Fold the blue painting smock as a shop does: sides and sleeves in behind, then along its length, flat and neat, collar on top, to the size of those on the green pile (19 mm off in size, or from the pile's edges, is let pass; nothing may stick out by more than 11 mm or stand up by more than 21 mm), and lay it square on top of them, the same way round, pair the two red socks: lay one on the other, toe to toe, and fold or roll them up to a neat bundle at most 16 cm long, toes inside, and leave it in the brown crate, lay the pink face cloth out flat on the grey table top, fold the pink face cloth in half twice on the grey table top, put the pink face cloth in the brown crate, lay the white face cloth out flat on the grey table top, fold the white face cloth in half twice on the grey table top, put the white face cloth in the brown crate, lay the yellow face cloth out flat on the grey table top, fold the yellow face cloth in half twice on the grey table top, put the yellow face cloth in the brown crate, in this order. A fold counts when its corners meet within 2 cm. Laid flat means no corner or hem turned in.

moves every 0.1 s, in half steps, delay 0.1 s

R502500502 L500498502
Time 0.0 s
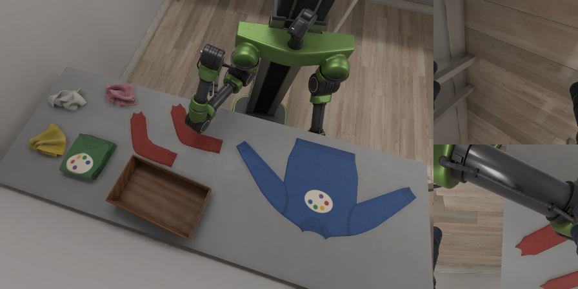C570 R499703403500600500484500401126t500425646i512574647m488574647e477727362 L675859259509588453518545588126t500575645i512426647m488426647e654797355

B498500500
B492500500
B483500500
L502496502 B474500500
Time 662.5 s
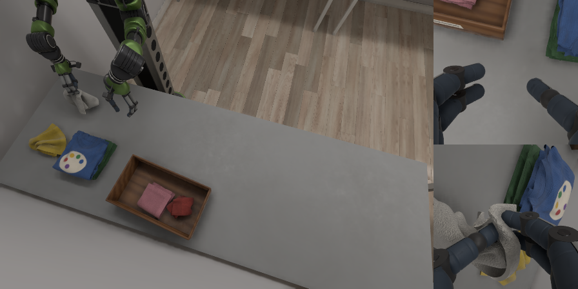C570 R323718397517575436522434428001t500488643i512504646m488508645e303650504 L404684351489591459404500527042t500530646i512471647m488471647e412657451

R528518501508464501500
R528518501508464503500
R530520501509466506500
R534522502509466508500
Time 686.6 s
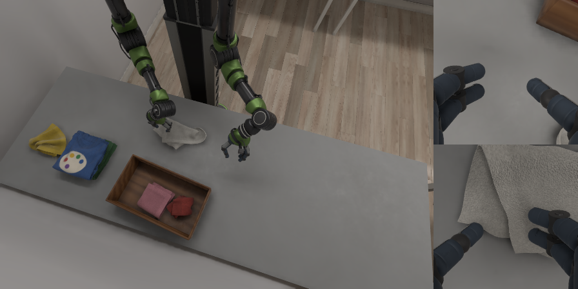C570 R426750363500600500597500477044t500469646i512530647m488530647e407670433 L519717312488591460401492513042t500530646i512471646m488471647e508670411

R476510498500502500500t500501500i500498500m500499500
R476510498500502500500
R476510498500504500500
R476510498t500499500i500501500
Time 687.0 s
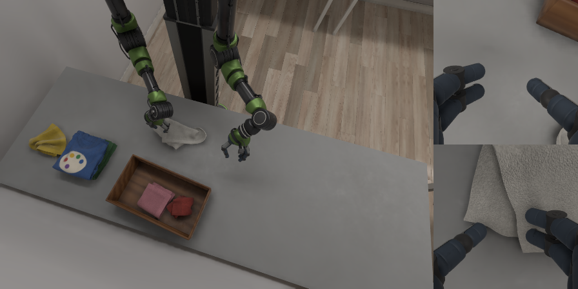C570 R422752362501600500597500476040t500471646i512528646m488528647e407670433 L519717312488591460401492513042t500530646i512471646m488471647e508670411

R474510498
R476512498500502502500
R484512499
R494512499
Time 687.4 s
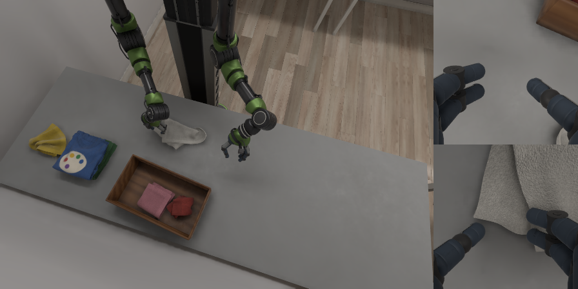C570 R418754361500600501597500474041t500471645i512529646m488528647e406670433 L519717312488591459401492513042t500530646i512471646m488471647e508670411

R500512500
R500512500
R500512502
R500512502
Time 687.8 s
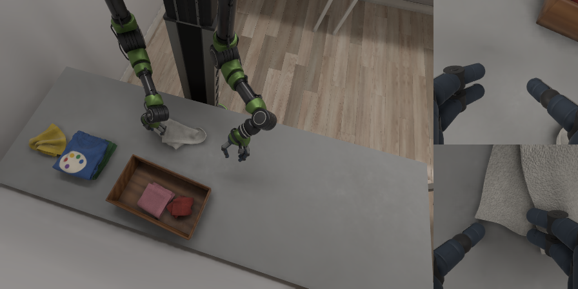C570 R418756361500600500596500474041t500471645i512529646m488528647e407669432 L519717312488591460401492513042t500530646i512471647m488471647e508670411

R502510500
R504508499
R506508499
R506508501
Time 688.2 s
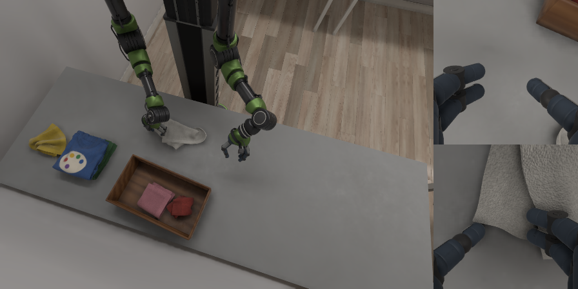C570 R418759361500600500596500474041t500471645i512529646m488528647e407669431 L519717312488591459401492513042t500530646i512471646m488471647e508670411

R504508501
R502506502
R500506502i500501501
R500508502
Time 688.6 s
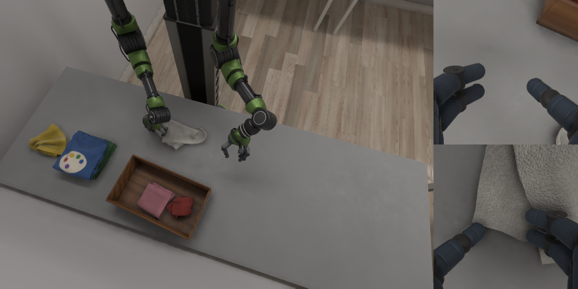C570 R419760360500600500596500474040t500470645i512527646m488527646e408669430 L519717312488591459401492513042t500530646i512471646m488471647e508669411

Ri500502501
Rm500503501
Ri500503502
Ri500504502
Rm500504501
R499506504t500498500i500506501m500506501
R499500504498502500500i500507501
R499496504t500499500m500506501
R499492504498504500500i500507502m500505501
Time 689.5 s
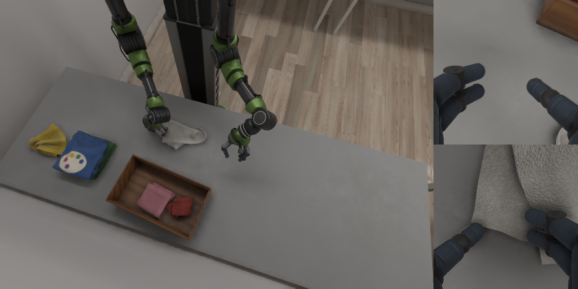C570 R419760360501600500596499474042t500469645i512528646m488529646e408669430 L519717312488591459401492513042t500530646i512471646m488471647e508670411

R500488502500504498500m500504501
R505490505499512496500
R511494506497518493500i500501500m500498500
R511502506497516493500i500497499m500497499
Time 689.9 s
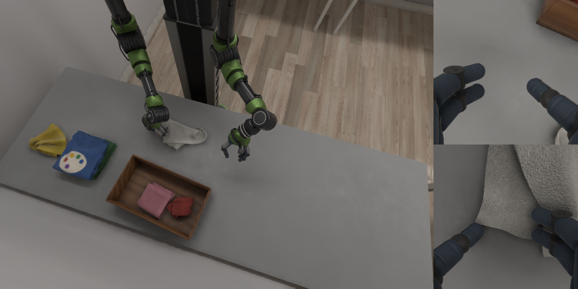C570 R419758361502600499595498470048t500469645i512534648m488534647e407669431 L519717312488591460401492513042t500530646i512471646m488471647e508670411

R506508503
R502512502i500497499
R500512502i500498499m500499500
hold
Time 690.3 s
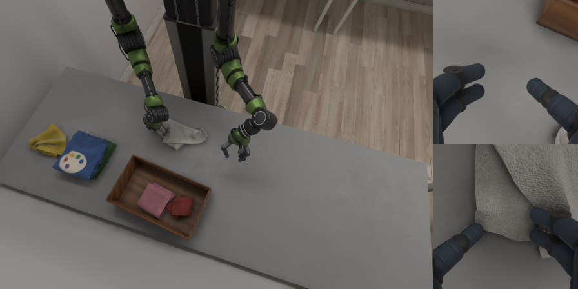C570 R421759361505600498593495464045t500469645i512532647m488531646e407669431 L519717312488591459401492513042t500530646i512471646m488471647e508670411

Ri500498500
hold
Rm500499500
Ri500498500
Rt500504500i500495500m500496500
R502504502t500511500i500488500m500489500
R504504501t500509498i500493499m500493499
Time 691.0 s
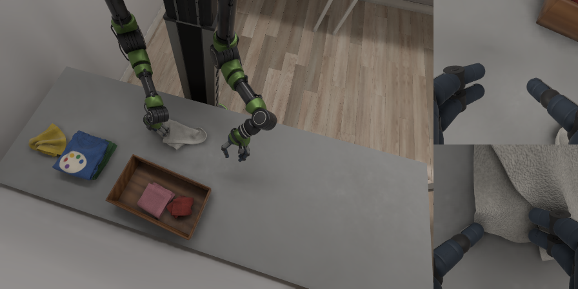C570 R421760361505600498593494464043t500469645i512530646m488530647e407669431 L519718312488591460401492513042t500530646i512471646m488471647e508670411

R506504501t500519494i500485496m500485496
R506504501t500526489i500479493m500479493
R506502501
R506500501t500513494i500486496m500487496
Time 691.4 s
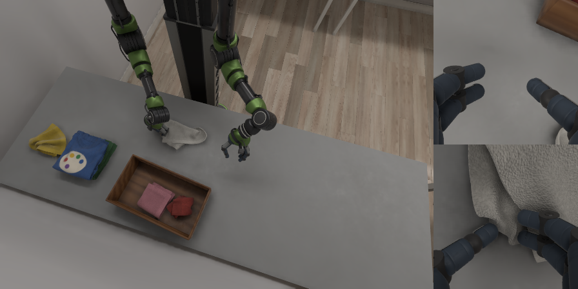C570 R422760361505600498593494464010t500489641i512516643m488515644e407669430 L519718312488591460401492513042t500530646i512471646m488471647e508670411

R506500501t500503500i500494500m500494499
R504500501t500498503i500499502m500498501
R504500501t500496504i500502502m500501502
Rt500495504i500503502
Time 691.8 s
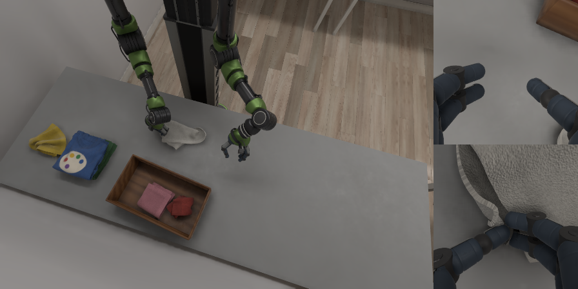C570 R423760360505600498593495464000t500495639i512508643m488509643e408669429 L519717312488591459401492513042t500530646i512471646m488471647e508670411

Rt500495503i500504502m500502501
Rt500496503m500502502
Rt500496502i500504502
Rt500496502i500504502m500503501
Rm500502501
hold
Rt500497502
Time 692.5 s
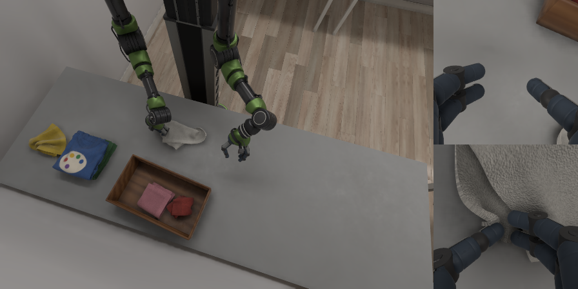C570 R423760360505600498593495464005t500489643i512511645m488512646e408669429 L519717312488591460401492513042t500530646i512471646m488471647e508670411

R498502502t500496502i500504502m500502501
R495502503t500492502i500507502m500506501
R493500505t500485502i500514502m500513501
R491500505t500481501i500518501m500517500
R491502507t500482501i500517501m500516500
R491502507t500485500i500515500m500512500
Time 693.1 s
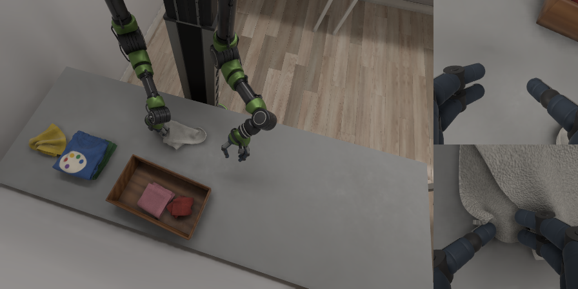C570 R423759360505600498593495464025t500479645i512520646m488521647e408669430 L519718312488591460401492513042t500530646i512471646m488471647e508670411

R493502507t500488500i500512500m500505500
R493502505t500491500
R493502505
R491502505t500502500i500499500m500498500
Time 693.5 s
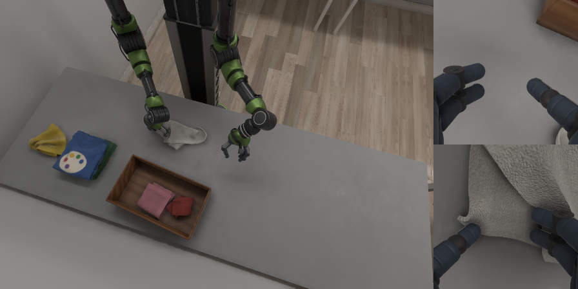C570 R421759361505600498593495464050t500465645i512534646m488531646e407669430 L519718312488591460401492513042t500530646i512471646m488471647e508670411

R491502505t500510499i500492499m500493499
R491502505t500518497i500485498m500488498
R493502505t500519495i500484497m500486496
Rt500512498i500489499m500490498
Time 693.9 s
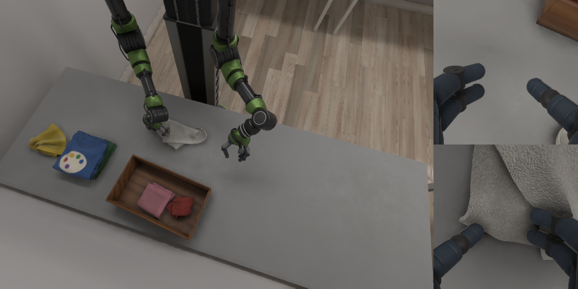C570 R420760362505600498593495464032t500476643i512526645m488524645e407669431 L519718312488591460401492513042t500530646i512471646m488471647e508670411

Rt500504500m500495500
Rt500499502i500498501
Rt500497503m500501502
Rt500497502i500500501
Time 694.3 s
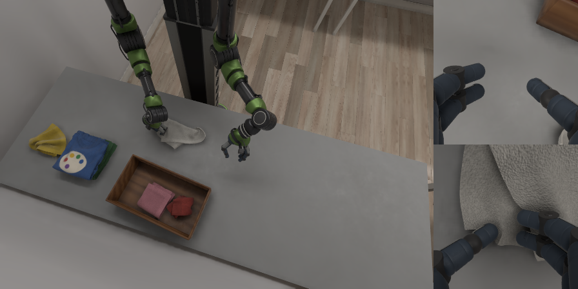C570 R420760362505600498593494464018t500483642i512519644m488517644e407669432 L519717312488591460401492513042t500530646i512471646m488471647e508670411

Rt500497502
Ri500501501
Ri500501501m500501501
R500494502t500498501
R500486502502498502500
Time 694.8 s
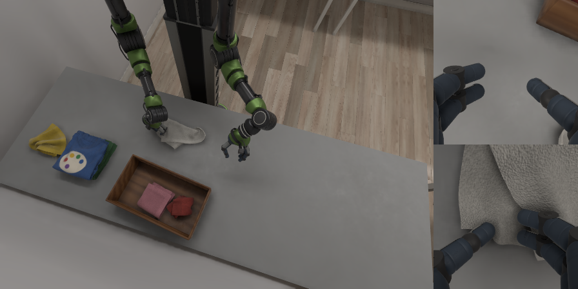C570 R420759362505600498593494464022t500480644i512520646m488519646e407669432 L519717312488591460401492513042t500530646i512471646m488471647e508670411

R500480502
R500478500501496504500
R500476502t500493500i500506500m500508500
R500476502501496504500t500489500i500510500m500512500
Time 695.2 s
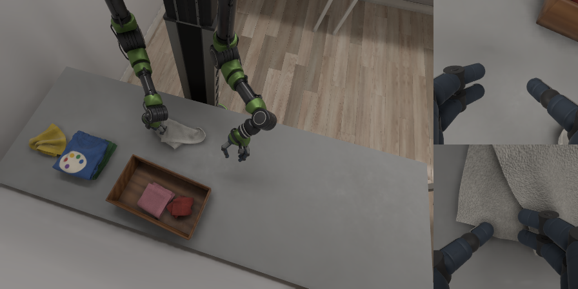C570 R420756362503600499594497465024t500479645i512521646m488519646e407669432 L519717312488591460401492513042t500530646i512471646m488471647e508670411

R500476502
R500478502502496502500
R500478500500496502500
R500478502501496504500
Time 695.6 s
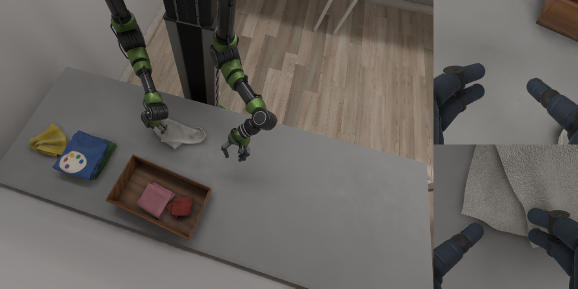C570 R420752362502600500594498467044t500469645i512530646m488530647e406670433 L519717312488591459401492513042t500530646i512471646m488471647e508670411

R500482502
hold
hold
hold
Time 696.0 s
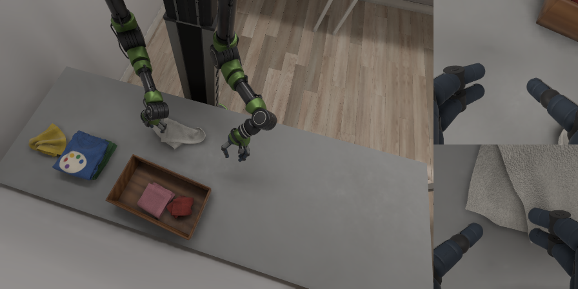C570 R419750362500600500595500468045t500468645i512530646m488531646e406670433 L519717312488591460401492513042t500530646i512471646m488471647e508670411

R499510504498508498500
R499520508498514498500
R498528512498518498500
R498528512498518498500
R499524508
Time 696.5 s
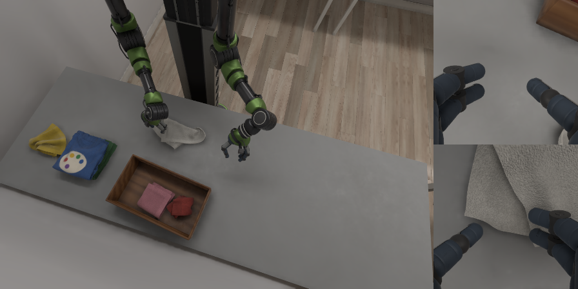C570 R419753363501600500593499462045t500468645i512530646m488531646e406670433 L519717312488591460401492513042t500530646i512471646m488471647e508670411

R499518504
R500514502500502500500
R500514502
R500514502
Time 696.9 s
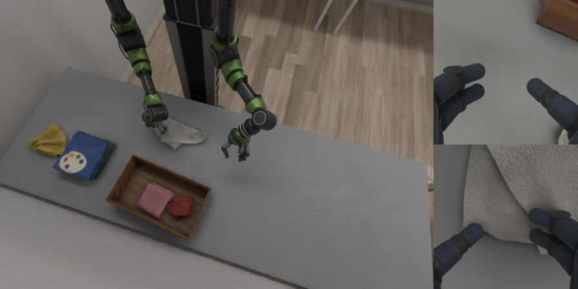C570 R419757363502600499590498457045t500468645i512530646m488531646e407669432 L519717312488591459401492513042t500530646i512471646m488471647e508670411

R499514504
R500512502
R500512502
Ri500501501
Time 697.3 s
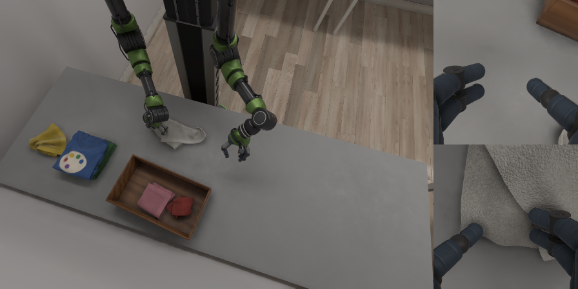C570 R419759363502600499590498457045t500468645i512530646m488531646e407669431 L519717312488591459401492513042t500530646i512471646m488471647e508670411

hold
hold
R502506502t500504501i500496501m500496501
R504506501
